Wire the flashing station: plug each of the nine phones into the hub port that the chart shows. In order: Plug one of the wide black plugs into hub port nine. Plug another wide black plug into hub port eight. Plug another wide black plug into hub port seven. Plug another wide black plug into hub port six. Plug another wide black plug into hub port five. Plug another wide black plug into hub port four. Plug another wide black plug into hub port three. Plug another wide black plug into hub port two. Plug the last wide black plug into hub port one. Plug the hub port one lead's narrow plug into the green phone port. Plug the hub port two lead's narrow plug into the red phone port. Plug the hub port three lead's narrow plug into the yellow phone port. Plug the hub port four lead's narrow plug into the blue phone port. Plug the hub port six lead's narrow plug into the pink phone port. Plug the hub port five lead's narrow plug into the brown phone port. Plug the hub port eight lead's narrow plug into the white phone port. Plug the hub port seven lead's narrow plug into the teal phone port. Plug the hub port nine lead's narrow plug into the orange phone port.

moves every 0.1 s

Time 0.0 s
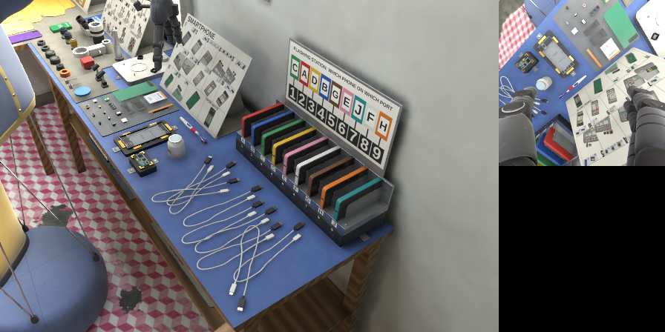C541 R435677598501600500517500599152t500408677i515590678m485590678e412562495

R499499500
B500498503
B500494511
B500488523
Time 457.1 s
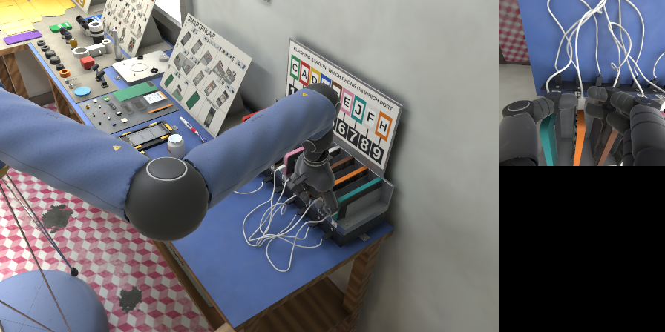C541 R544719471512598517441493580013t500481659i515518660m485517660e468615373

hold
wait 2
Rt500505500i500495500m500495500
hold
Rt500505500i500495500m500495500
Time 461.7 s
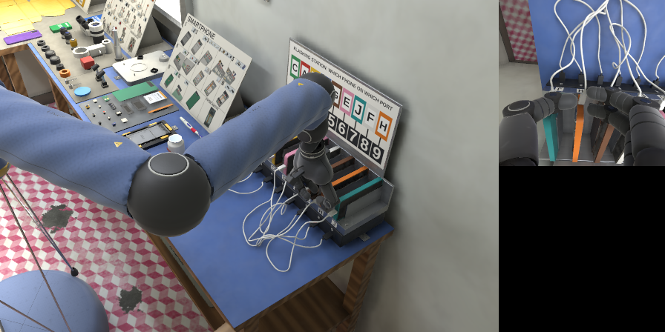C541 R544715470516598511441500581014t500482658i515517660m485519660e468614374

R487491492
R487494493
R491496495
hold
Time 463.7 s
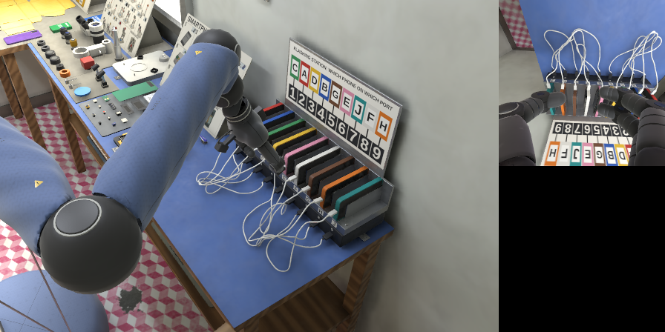C541 R510682471535590524443500582052t500462663i515537664m485537664e449609348

hold
hold
hold
hold
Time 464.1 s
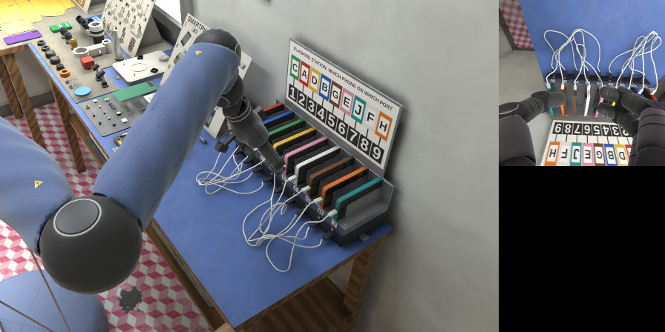C541 R510681471535591524443500582052t500462663i515537664m485537664e449609348

hold
hold
hold
hold
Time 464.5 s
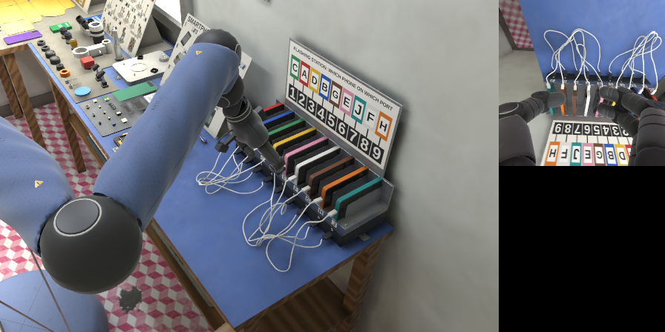C541 R510681471535591524443500582052t500462663i515537664m485537664e449609348

done
